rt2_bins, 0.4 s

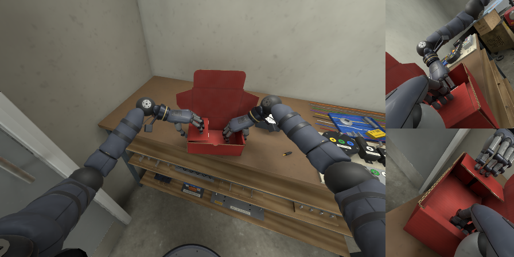R 602 -122 838, 1 -2 -100, -10 99 -2, 50, tips 15 14 124, 21 78 125, 4 79 125, -13 80 122, -27 82 109. L 561 69 904, 7 -44 -89, -9 89 -45, 57, tips 16 -10 125, 21 -81 126, 4 -82 125, -12 -79 122, -28 -80 109. Base. Head 8 45. Camera 127 12 1366, 70 10 -71, 14 -99 0

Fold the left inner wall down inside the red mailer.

0 128 128 128 128 128 128 110 128 128 128 128 129 128 128 128 128 128 128 128 128 128 128 132 127 117 183 124 118 158 128 126 127 128 129 128 128 129 128 128 129 128 128 129 128 128 128 128 128 128
